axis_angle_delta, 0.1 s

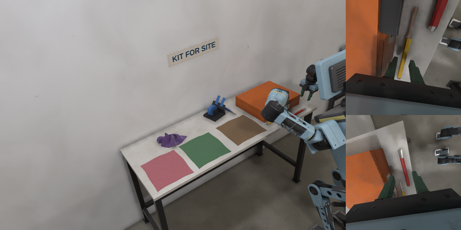R 465 -14 141, 14 1 -99, -99 -8 -14, 45. L 508 204 33, 15 1 -99, -99 -6 -15, 30. Base. Camera -619 1407 1213, 77 -30 -56, -44 -89 -13

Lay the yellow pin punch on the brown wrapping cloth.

right position: 0.0 0.0 0.0
left position: 0.1 0.0 -0.3
